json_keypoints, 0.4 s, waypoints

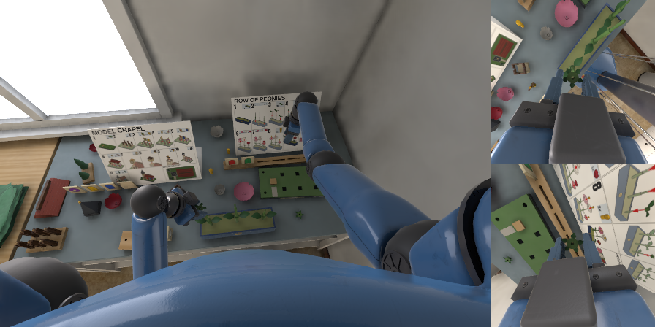R 659 -251 162, 4 14 -99, 97 -24 0, 37. L 310 128 283, 18 -31 -93, -86 -50 0, 39. Base. Camera 96 -7 946, 49 -4 -87, -9 -100 0
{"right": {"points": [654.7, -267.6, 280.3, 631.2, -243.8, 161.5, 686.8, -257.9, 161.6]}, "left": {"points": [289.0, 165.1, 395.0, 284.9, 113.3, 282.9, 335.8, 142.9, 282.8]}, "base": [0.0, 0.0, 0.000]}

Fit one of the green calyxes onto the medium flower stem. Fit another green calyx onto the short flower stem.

{"right": {"points": [619.6, -250.1, 276.6, 609.0, -227.8, 158.8, 627.4, -235.8, 157.3]}, "left": {"points": [285.3, 159.9, 373.6, 285.4, 110.4, 261.5, 327.9, 135.1, 261.5]}, "base": [0.0, 0.1, 0.000]}
